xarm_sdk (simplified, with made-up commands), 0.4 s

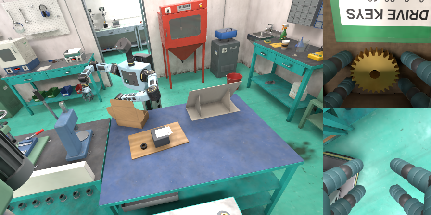R 421 -322 121, 17 4 -98, 26 -97 0, 30, tips 18 -23 131, 19 22 131, -19 23 131, -19 -23 131. L 389 139 17, 0 0 -100, 96 29 0, 54, tips 18 34 131, 19 -36 131, -19 -35 131, -19 35 131. Base. Camera 1082 1155 936, -62 -52 -58, -57 81 -13
right.set_servo_cartesian([421.3, -321.8, 120.7, 179.9, -10.1, 15.0])
right.set_gripper_position(225)
right.move_thumb(18.3, -23.2, 131.1)
right.move_index(18.6, 22.5, 130.7)
right.move_middle(-18.6, 23.2, 131.1)
right.move_ring(-18.6, -22.8, 131.0)
left.set_servo_cartesian([389.0, 139.3, 17.3, -179.9, 0.1, 106.8])
left.set_gripper_position(413)
left.move_thumb(18.2, 34.4, 130.8)
left.move_index(18.6, -36.1, 130.9)
left.move_middle(-18.6, -35.1, 131.0)
left.move_ring(-18.6, 34.5, 130.9)
base.move(0.0, 0.0, 0.0)

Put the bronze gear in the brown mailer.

right.set_servo_cartesian([421.2, -321.6, 120.9, 179.8, -10.1, 15.0])
right.set_gripper_position(224)
right.move_thumb(18.2, -22.5, 130.4)
right.move_index(18.6, 22.3, 130.9)
right.move_middle(-18.6, 23.3, 131.1)
right.move_ring(-18.6, -22.5, 130.7)
left.set_servo_cartesian([389.5, 139.7, 29.6, -179.9, 0.1, 106.8])
left.set_gripper_position(397)
left.move_thumb(18.1, 34.9, 130.8)
left.move_index(18.6, -33.7, 130.9)
left.move_middle(-18.6, -34.4, 131.0)
left.move_ring(-18.6, 34.3, 130.9)
base.move(-0.1, 0.0, 0.0)
